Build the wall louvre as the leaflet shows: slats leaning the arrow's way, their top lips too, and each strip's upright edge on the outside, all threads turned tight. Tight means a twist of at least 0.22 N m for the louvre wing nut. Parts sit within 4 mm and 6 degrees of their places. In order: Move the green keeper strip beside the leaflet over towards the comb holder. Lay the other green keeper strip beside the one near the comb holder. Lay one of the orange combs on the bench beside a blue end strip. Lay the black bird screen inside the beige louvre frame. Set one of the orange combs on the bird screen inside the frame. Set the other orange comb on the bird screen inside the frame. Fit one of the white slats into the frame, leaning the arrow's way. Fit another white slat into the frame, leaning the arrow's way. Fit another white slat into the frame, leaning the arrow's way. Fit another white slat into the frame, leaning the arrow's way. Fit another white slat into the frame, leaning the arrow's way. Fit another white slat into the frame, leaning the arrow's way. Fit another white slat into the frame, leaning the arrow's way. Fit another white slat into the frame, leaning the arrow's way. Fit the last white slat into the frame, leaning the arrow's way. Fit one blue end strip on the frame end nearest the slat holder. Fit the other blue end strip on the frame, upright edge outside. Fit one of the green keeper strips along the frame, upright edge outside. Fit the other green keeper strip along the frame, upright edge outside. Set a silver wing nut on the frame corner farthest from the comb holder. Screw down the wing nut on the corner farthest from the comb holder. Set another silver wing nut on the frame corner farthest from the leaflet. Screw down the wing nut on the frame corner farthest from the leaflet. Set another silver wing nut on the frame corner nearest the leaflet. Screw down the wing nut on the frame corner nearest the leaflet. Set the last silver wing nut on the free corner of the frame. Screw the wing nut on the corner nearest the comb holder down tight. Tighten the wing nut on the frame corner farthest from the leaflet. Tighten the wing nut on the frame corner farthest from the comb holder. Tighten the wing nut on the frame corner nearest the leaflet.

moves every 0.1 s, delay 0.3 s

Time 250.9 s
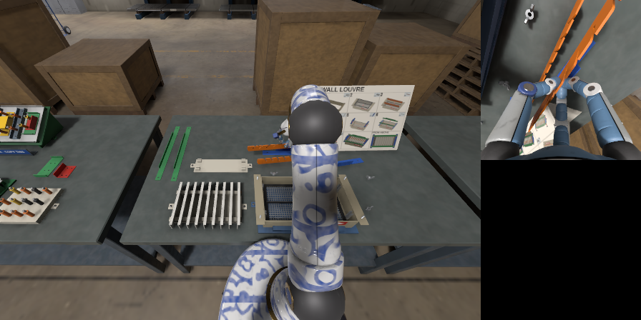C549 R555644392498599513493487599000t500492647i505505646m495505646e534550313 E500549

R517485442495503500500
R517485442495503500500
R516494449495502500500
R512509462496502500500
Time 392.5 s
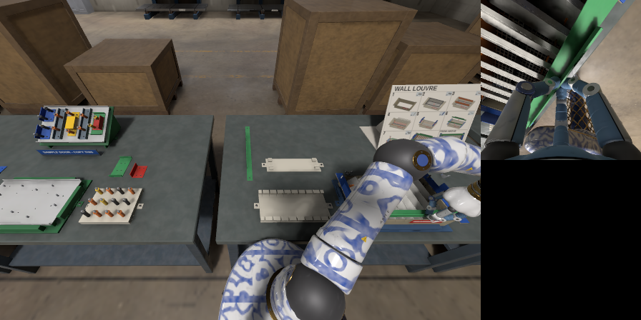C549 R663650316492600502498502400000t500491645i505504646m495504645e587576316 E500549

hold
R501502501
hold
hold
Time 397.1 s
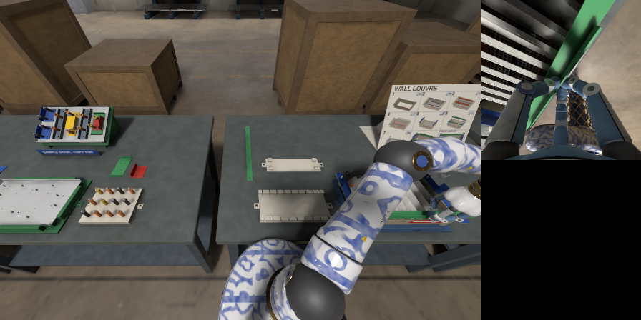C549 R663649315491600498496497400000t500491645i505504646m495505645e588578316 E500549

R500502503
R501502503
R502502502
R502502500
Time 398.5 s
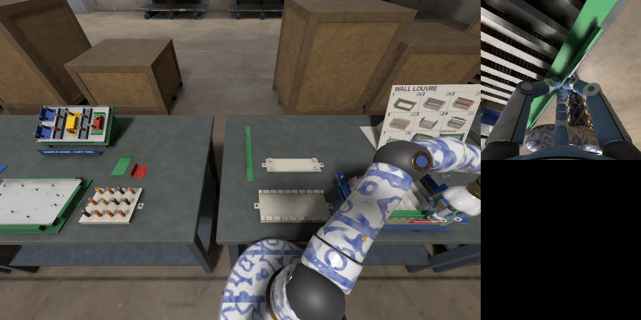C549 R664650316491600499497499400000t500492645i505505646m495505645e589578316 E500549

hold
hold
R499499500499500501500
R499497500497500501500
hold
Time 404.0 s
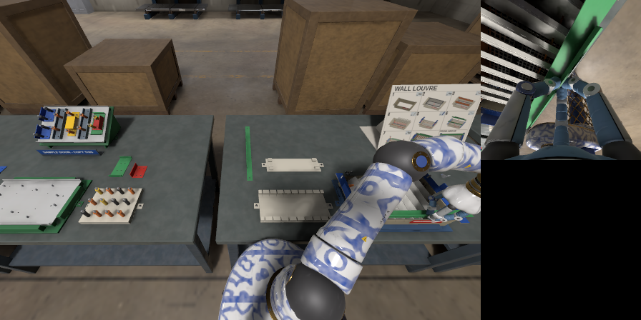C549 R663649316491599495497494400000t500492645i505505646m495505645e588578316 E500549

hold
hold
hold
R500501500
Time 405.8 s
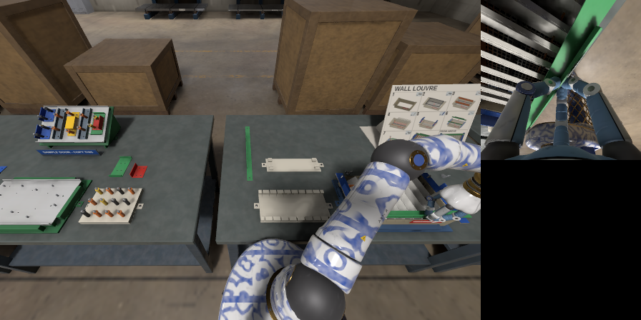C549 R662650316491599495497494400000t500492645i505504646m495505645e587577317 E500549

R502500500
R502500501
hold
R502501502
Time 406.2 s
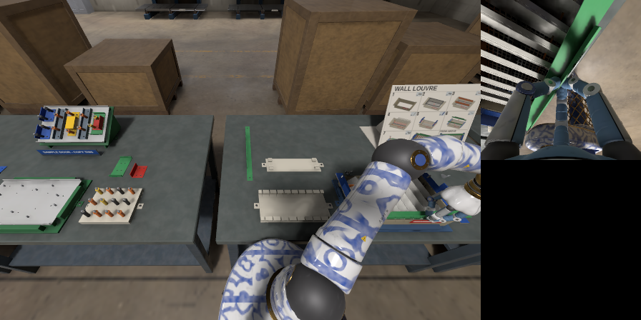C549 R663650316491600495497495400000t500492645i505504646m495505645e588577317 E500549

R501501502
hold
R501501501
R500501500
hold
R500500500
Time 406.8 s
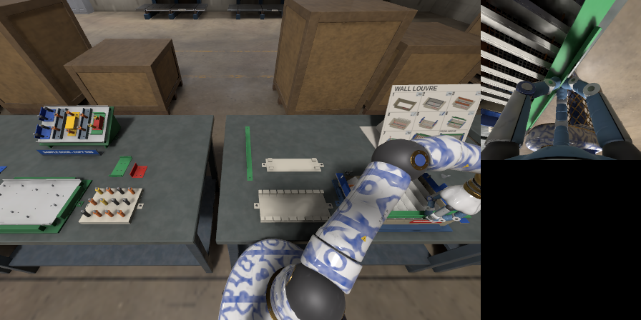C549 R663650316491600496497495400000t500492645i505505646m495505645e587577317 E500549

R499500499
R500500499
hold
hold
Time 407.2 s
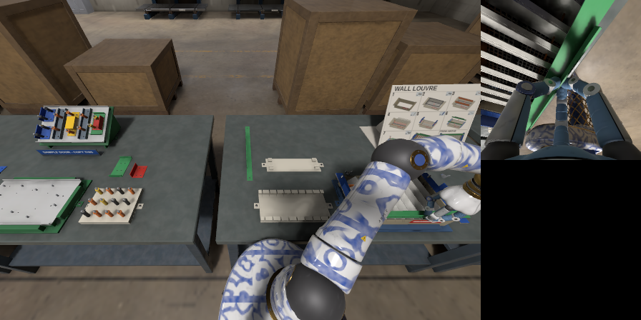C549 R662650316491600496497495400000t500492645i505504646m495505645e587577317 E500549

R501500500
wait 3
R501501500
R501503500501501499500
R501505500
R501506501
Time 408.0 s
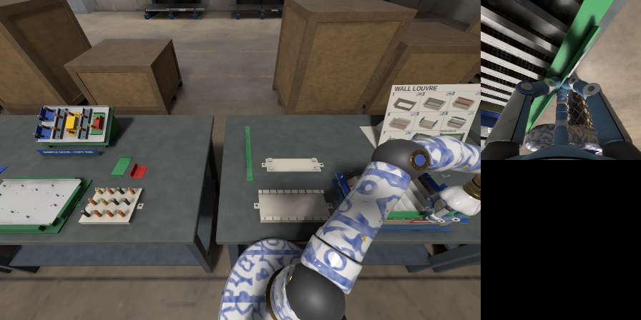C549 R663651316491600496497495400000t500492645i505504646m495505645e587578317 E500549

R501506501500501499500
R500500500500500500500
hold
R501500500
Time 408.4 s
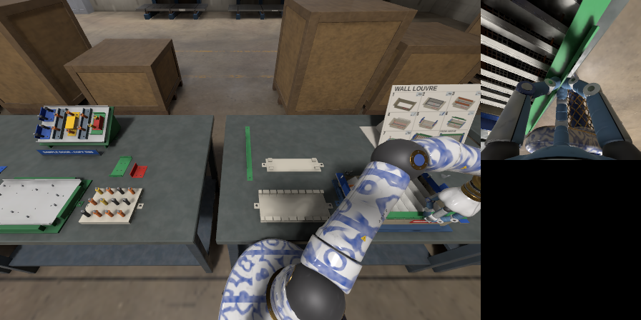C549 R663652316493600497495496400000t500492645i505505646m495505645e587577317 E500549

hold
hold
hold
R500500500500501499500
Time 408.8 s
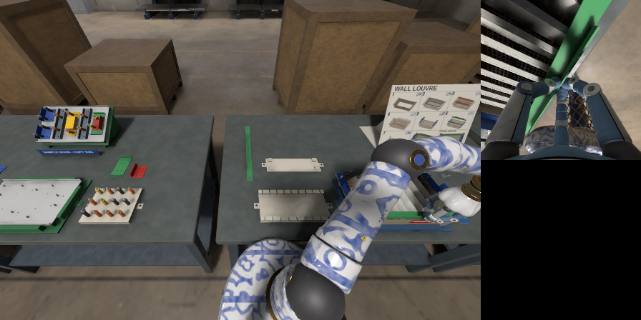C549 R663652316492600497496496400000t500492645i505504646m495505645e587578317 E500549

hold
R500501500
hold
R500501501
R500502501
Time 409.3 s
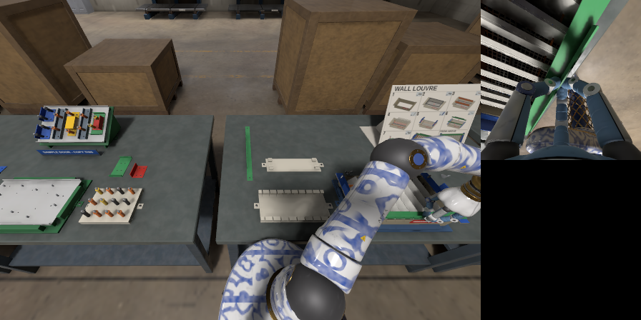C549 R662652316493600497495496400000t500492645i505504646m495505645e587577317 E500549

hold
hold
R500502501500501500500
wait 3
R500502502
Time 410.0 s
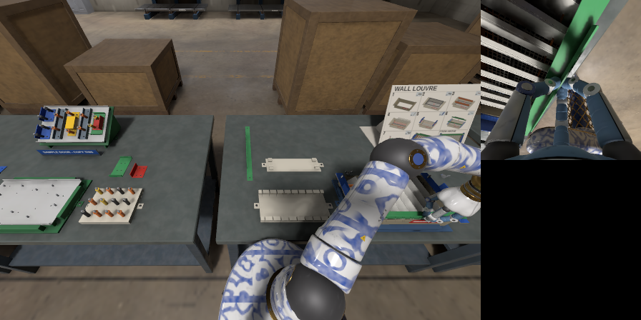C549 R663652316493600497494496400000t500492645i505504646m495505645e587577317 E500549

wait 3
R500503501
R500504500500500499500
R500505500
R500506501500500499500
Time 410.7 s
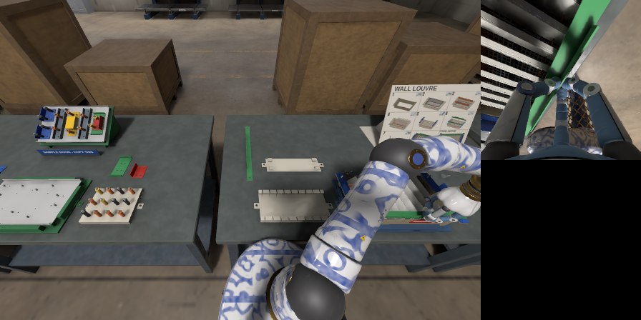C549 R663652316493600497494496400000t500492645i505505646m495505645e587577317 E500549

R500505500500500498500
R500503500
R500504500500501499500
R501500500500500500500
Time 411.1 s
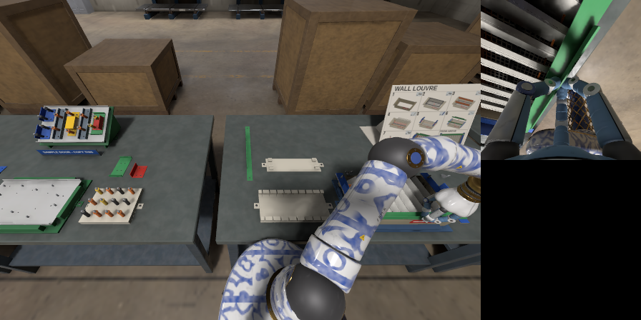C549 R662654316495600497495497400000t500492645i505504646m495505645e585577318 E500549

hold
hold
hold
hold
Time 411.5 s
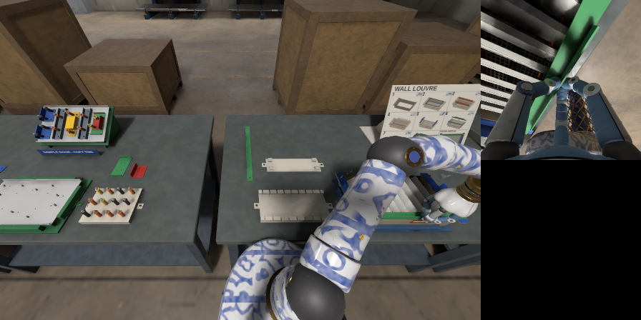C549 R662654316496600497495497400000t500492645i505504646m495505645e585577318 E500549

hold
R500500500
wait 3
Rt500519488i476485479m524484480
Rt500510495i487492492m512492492
Rt500499500i501500500m499500500
Ri502500500m498500500
Rt500499500i503500500m497501500
Rt500498499i502500499
Rt500497500i503501500m497501500
Rt500490500i510505499m491504500
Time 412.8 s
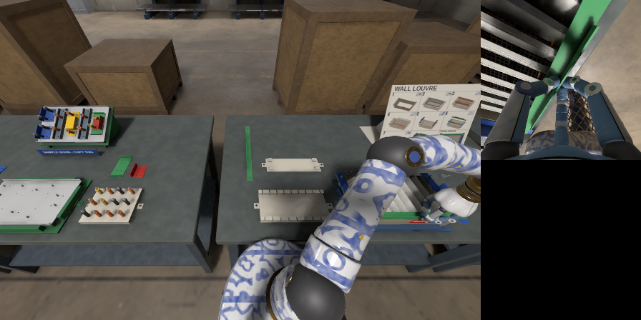C549 R662654316496600497495497400004t500490646i508506646m493507645e585577318 E500549

Rt500488501i511505500m489504501
Rt500488501i507503500m492502501
Rt500491502i502501501m497501501
R500492500
R500480500
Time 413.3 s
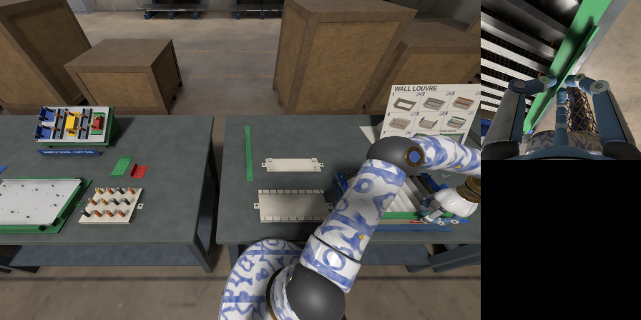C549 R662654316496600497495497400023t500480645i517510646m484510646e585577318 E500549

R495469502500496501500t500503500
R487463506500488501500t500506500
R471472514501474501500t500506500
R455489522501460501500
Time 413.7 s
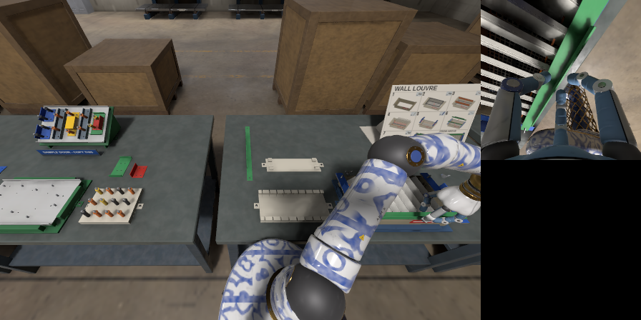C549 R662648316496600497495497400029t500473647i517510646m482510646e583573317 E500549

R446500526501451501500e453471502
R443503527502448501500e454472497
R443502527502448501500
R442502528501448501500
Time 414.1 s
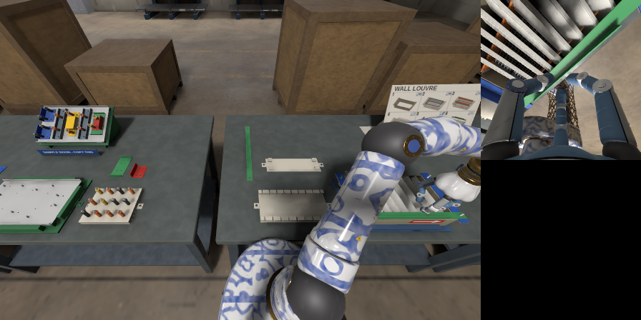C549 R644639325496600497549499413024t500480647i517510646m483510646e568561317 E500549

R443503528501448501500
R443503527501448502500
R443502527501448502500
R443502527501448501500
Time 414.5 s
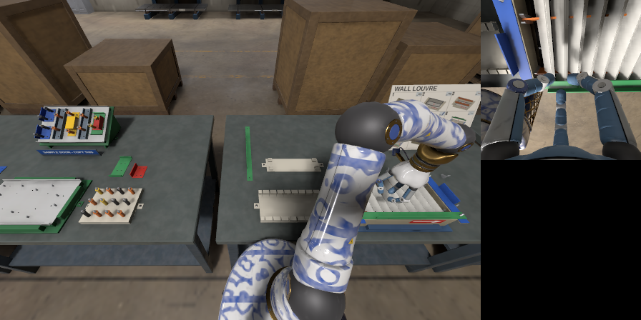C549 R623640336498600497594501465024t500480647i517510646m483510646e550549311 E500549

R444502527502449501500
R444502527501449501500
R443502527501448501500
R443503527501448501500e487498495
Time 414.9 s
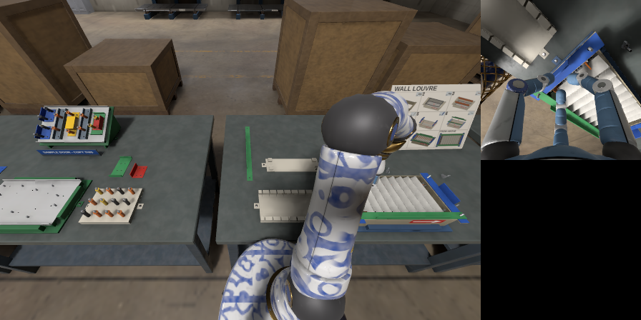C549 R598642347499600497591502542024t500480647i517510646m483510646e541543302 E500549

R443502527501448501500e487500499
R443502527501449501500e489501502
R443503527501449501500e490503504
R444503527501448501500e490505507
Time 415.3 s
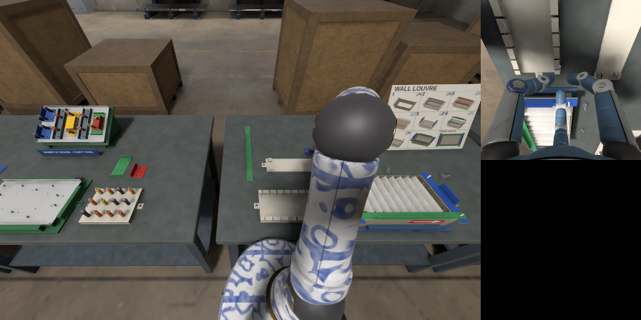C549 R570643361500600498525502597024t500480647i517510646m483510646e535541300 E500549

R444502527501448501500e489506510
R444502527502449501500
R444503526502450500500
R446503525501451500500
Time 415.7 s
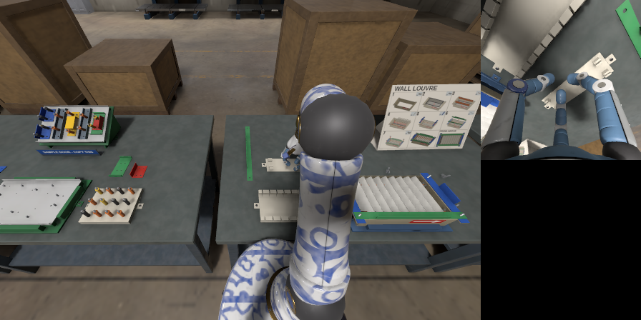C549 R549644372500600499457501590024t500480647i517510646m483510646e530544303 E500549

R453502522501456500500
R462502519501464501500
R472501513501474501500
R483501508501484500500
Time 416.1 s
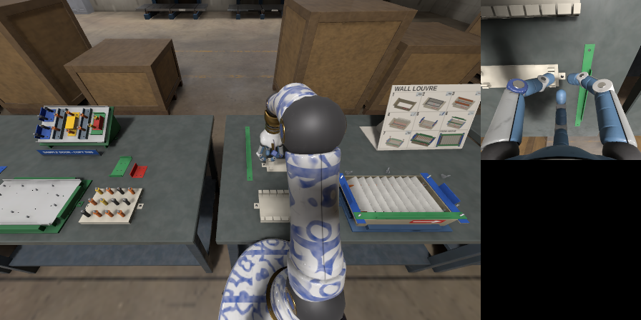C549 R523645384501600500405501530024t500480647i517510646m483510646e526549310 E500549

R491500504501492500500
R497499502500497500500
hold
hold
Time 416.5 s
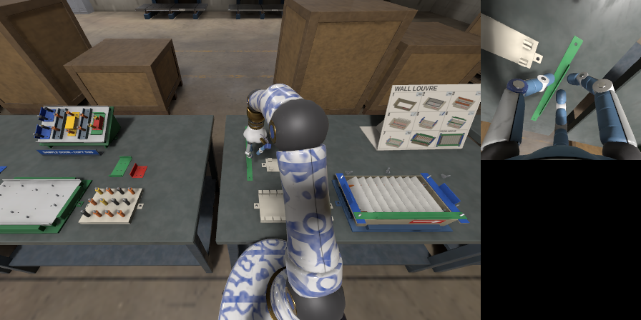C549 R514646388500600501400500502024t500480647i517510646m483510646e524552313 E500549

R500501501
R498509509
R495518518
R492525527500499501500
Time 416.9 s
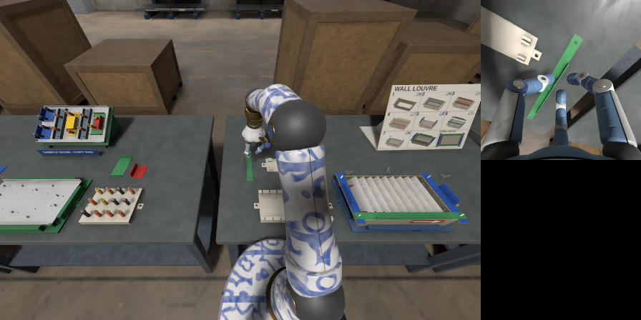C549 R513646389500600501400500501024t500480647i517510646m483510646e524552314 E500549

R491529532
R492530533
R492529530
R494526522
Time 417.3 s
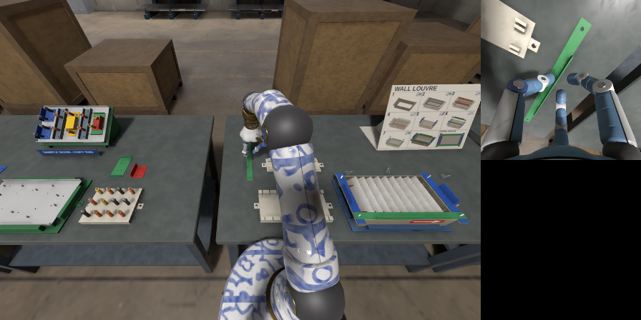C549 R510656399500600500400500500024t500480647i517510646m483510646e522563325 E500549

R496522513
R498518505
R500514501
R500508500
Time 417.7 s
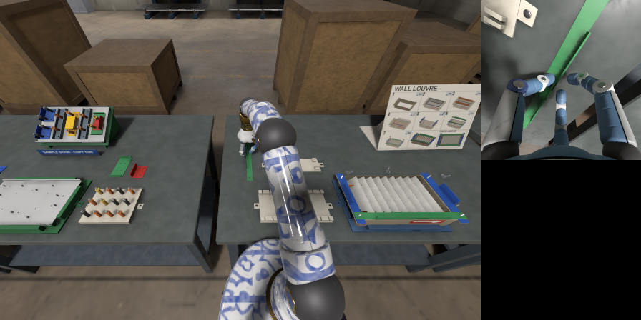C549 R508667409500600500400500500024t500480647i517510646m483510646e521577333 E500549

hold
hold
hold
Rt500506500i496497500m504497500
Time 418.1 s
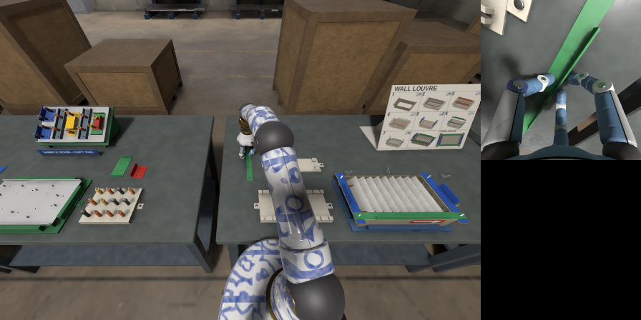C549 R508671409500600501400500500024t500480647i517510646m483510646e520578334 E500549

hold
Rt500506500i496497500m504497500
Rt500506500i496497500m504498500
Rt500506500i496498500m504498500
Rt500506500i495498500m504498500
Rt500500499i499500500m505497500
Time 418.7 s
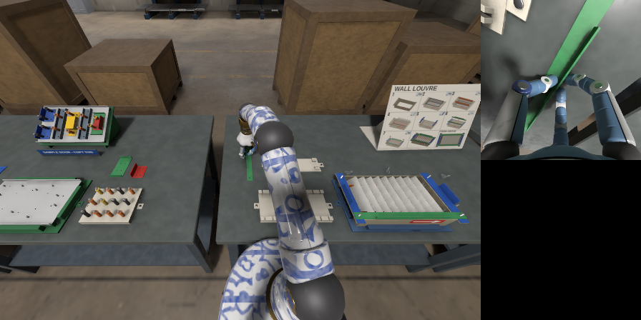C549 R508671410500600501400500500013t500486647i513507647m486508647e520578334 E500549

R500501500
Rt500510495i489492494m510493494
Rt500520490i479487486m518488486
Rt500526485i473484478m524484478
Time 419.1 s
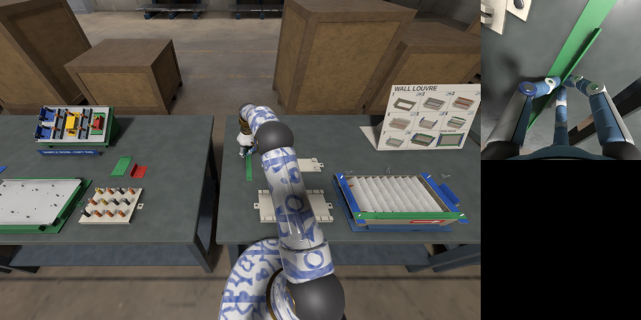C549 R508671410500600501400500500007t500490647i510507647m490506647e520578334 E500549

Rt500524485i477484480m522484480
R500493500i478483480m522483480
R500480499t500522486
R502471495500505500500
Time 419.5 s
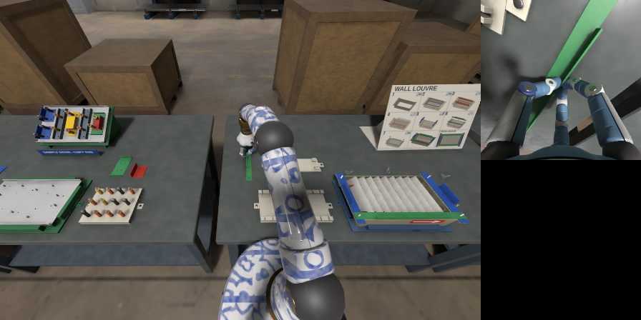C549 R508671409500600501400500500000t500493646i505506645m494506645e520578334 E500549

R505468487500513499500e497476485
R509471477500524499500i477484479m523484479e495469478
R513476467500536499500e495464471
R516478460500544499500i477484480e495462466
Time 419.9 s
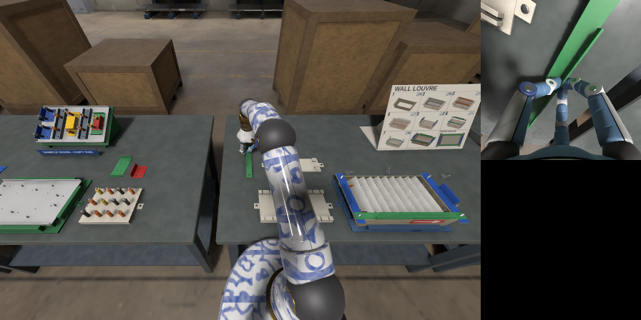C549 R508662408500600501400500506000t500493646i505506645m495506645e520571330 E500549

R518477455500549498500e495463462
R519477452500552498500e496466460
R519478453500551498500e497470459
R517480459500545498500
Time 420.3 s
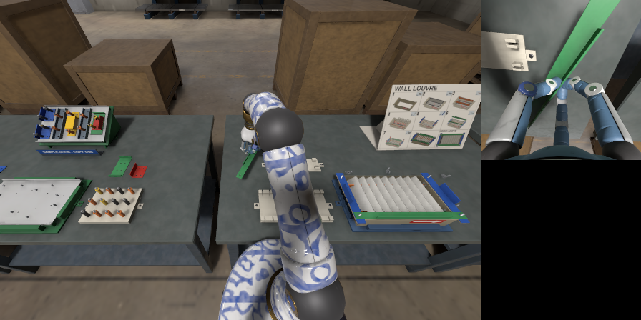C549 R514652393502600501419501558000t500493646i505506645m495506645e518555315 E500549

R514483466500538498500
R510488474500528498500
R506492483500518499500
R503495492500510499500
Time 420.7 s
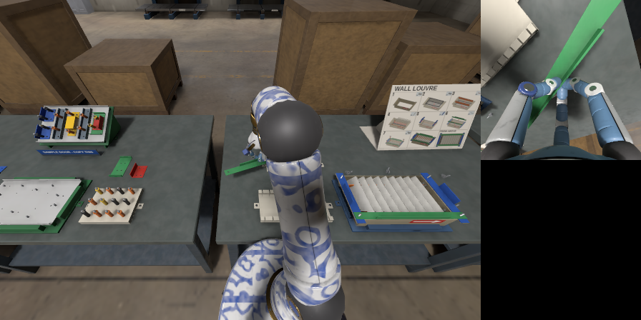C549 R522642373505600501483500598000t500493646i505506645m495506645e518544299 E500549

R502498497
hold
hold
hold
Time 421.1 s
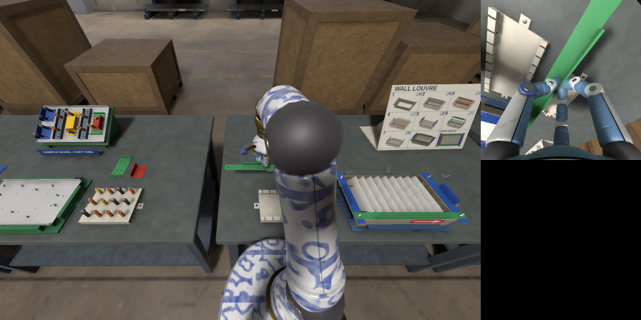C549 R524640368506600500501500600000t500493646i505506645m495506645e519541295 E500549

B500499500
B499494500
B499487500
R501499500 B499480500
B498475500
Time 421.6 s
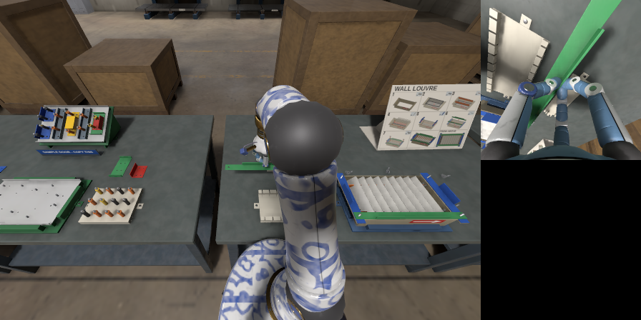C549 R524640368507600500500500600000t500493646i505506645m495506645e519541295 E500549

B497469501
B497463501
B496458500
B496454500
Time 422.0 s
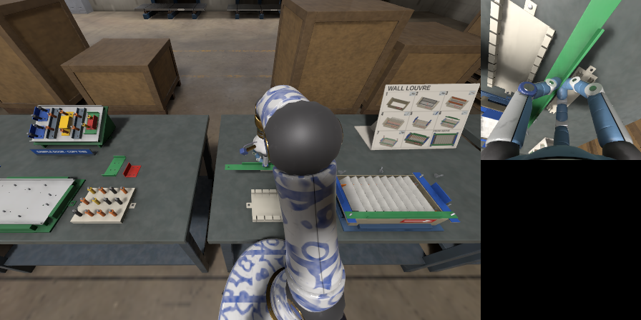C549 R524640368507600500500500600000t500493646i505506645m495506645e520541295 E500549

B496450501
B496446501
B495444500
B495443500
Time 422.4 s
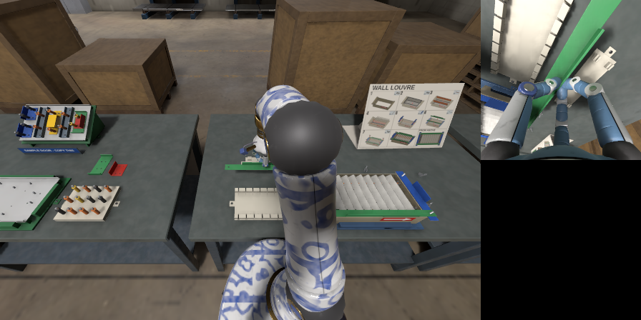C549 R524640368507600500500500600000t500493646i505506645m495506645e519541295 E500549

B495442501
B495442501
B495442501
B495444500
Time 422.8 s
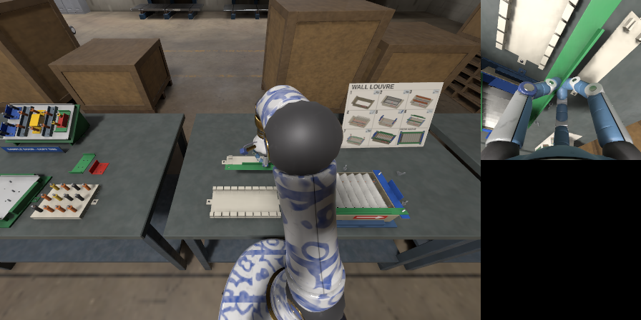C549 R524640368507600500500500600000t500493646i505506645m495506645e516541295 E500549

B495446500
B496449500
B496453501
B496457501
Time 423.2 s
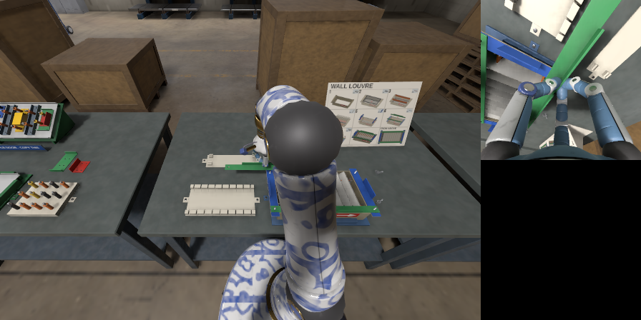C549 R524640368506600500500500600000t500493646i505506645m495506645e519541295 E500549

B497462500
B497467500
B498472500
B498479500
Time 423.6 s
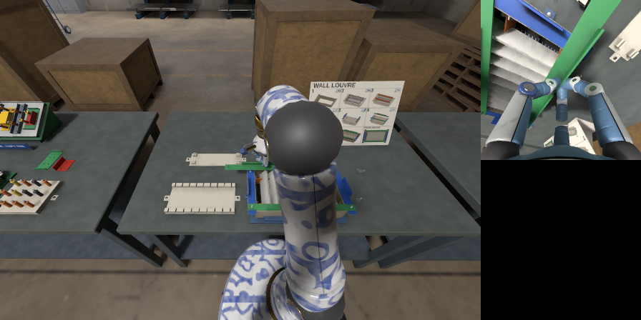C549 R524640368506600500500500600000t500493646i505506645m495506645e519541295 E500549

B499485500
B499492500
hold
hold
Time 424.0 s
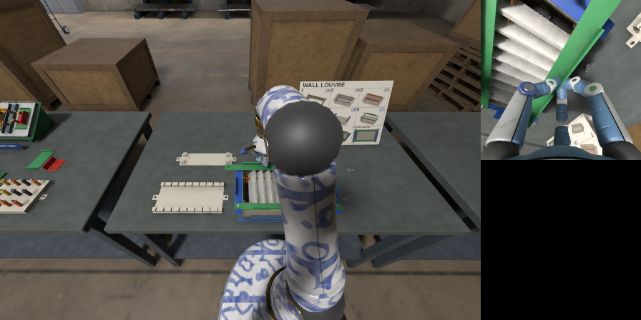C549 R524640368506600500500500600000t500493646i505506645m495506645e519541295 E500549

hold
hold
R509505508498500500500
R516511515497500500500
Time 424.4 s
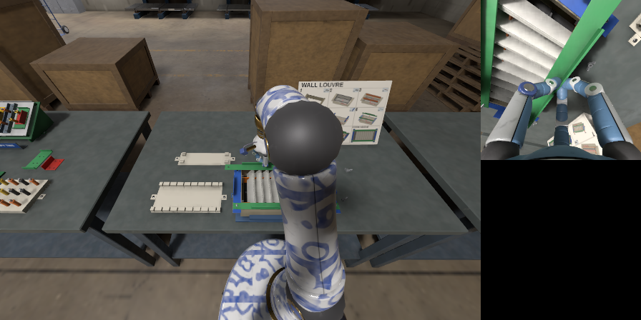C549 R524640368507600500500500600000t500493646i505506645m495506645e519541295 E500549

R519515518497500500500
R517514514498500500500
R511511508499500499500
R504509504
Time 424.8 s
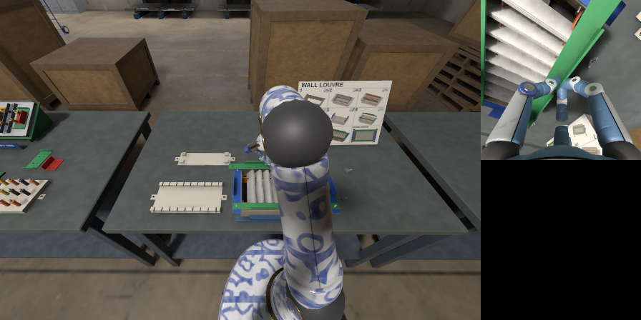C549 R529644373506600496501504600000t500493646i505506645m495506645e519545302 E500549

R501505501500500500500
hold
R500499499
hold
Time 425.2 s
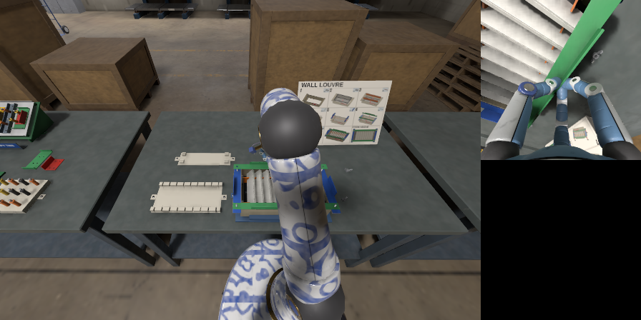C549 R532648375506600495501505600000t500493646i505506645m495506645e519548307 E500549

hold
hold
R500501500
R500503500
R500505501
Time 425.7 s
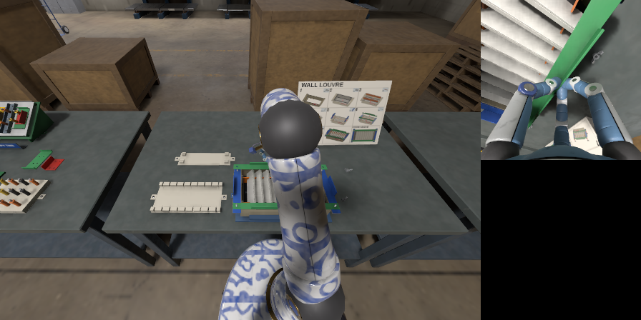C549 R532648375506600495501505600000t500493646i505506645m495506645e519548307 E500549

R500505501
R500505500
R500499500
Rm523484480
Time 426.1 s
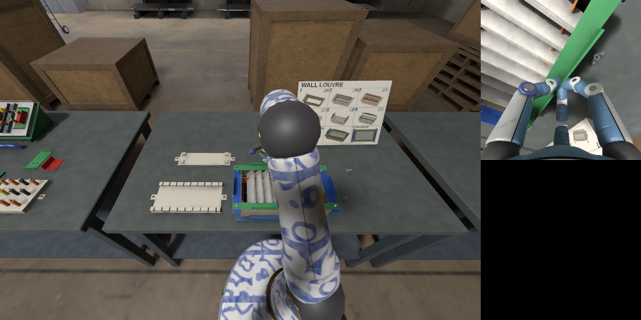C549 R532650375506600495501505600000t500493646i505506645m495506645e519549308 E500549

hold
hold
hold
hold
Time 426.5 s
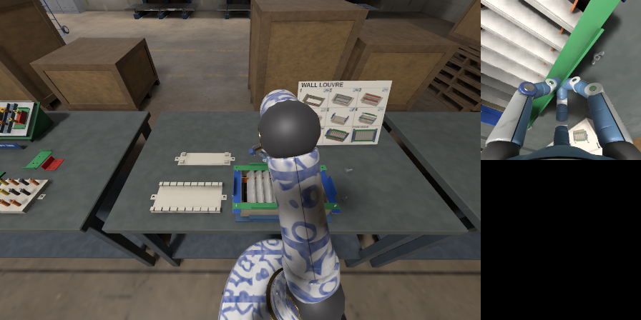C549 R532650375506600495501505600000t500493646i505506645m495506645e519548307 E500549

R501500500500500499500
R501501499499500499500
R500501500
hold
R499500500
hold
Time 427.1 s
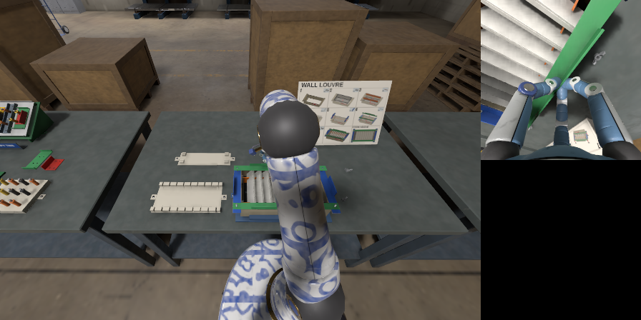C549 R532650375507600494501506600000t500493646i505506645m495506645e518549308 E500549

R499500499
hold
R500500499
R500500499
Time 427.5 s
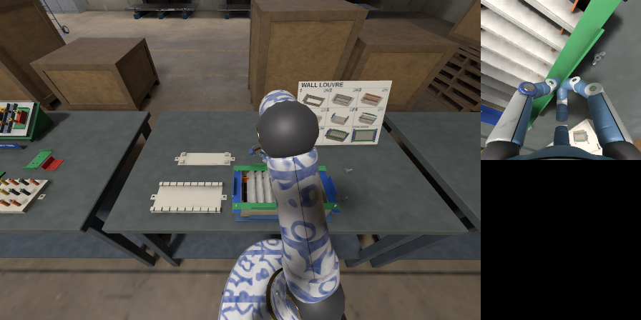C549 R532650375507600494501506600000t500493646i505506645m495506645e518549308 E500549

R500500499
R501500499
hold
R502500500
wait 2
